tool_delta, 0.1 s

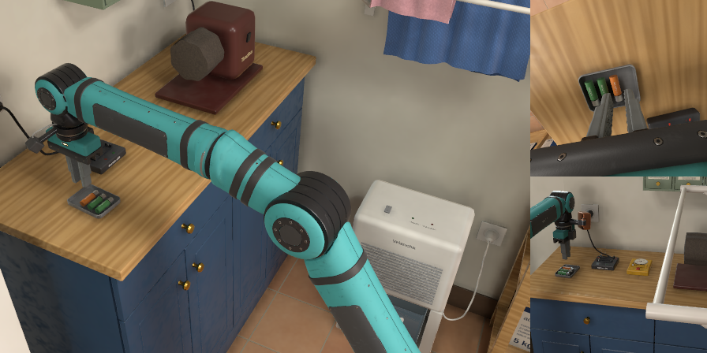R -379 835 1029, 0 100 0, -86 0 50, 17. Camera 906, 2 62 78, 100 -3 0

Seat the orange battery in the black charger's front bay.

R494497518500499501500
